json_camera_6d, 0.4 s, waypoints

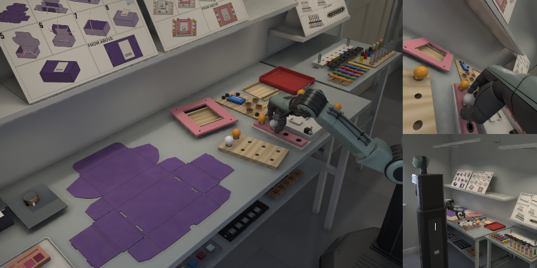R 264 -40 1410, -8 63 78, -25 -77 59, 25, tips 20 25 148, 20 87 150, 8 52 89, -13 49 79. Base. Camera 1623, -2 -82 -57
{"arm": {"position": [0.264, -0.040, 1.410], "rotation": [-0.966, 0.148, -0.213, -0.248, -0.766, 0.593], "gripper": 0.025, "thumb": [0.020, 0.025, 0.148], "index": [0.020, 0.087, 0.150], "middle": [0.008, 0.052, 0.089], "ring": [-0.013, 0.049, 0.079]}, "base": [0.000, 0.000, 0.000]}

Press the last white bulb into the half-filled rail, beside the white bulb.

{"arm": {"position": [0.234, -0.058, 1.381], "rotation": [-0.965, 0.155, -0.209, -0.252, -0.761, 0.598], "gripper": 0.026, "thumb": [0.019, 0.025, 0.149], "index": [0.020, 0.087, 0.150], "middle": [0.008, 0.053, 0.089], "ring": [-0.013, 0.049, 0.080]}, "base": [0.000, 0.000, 0.000]}
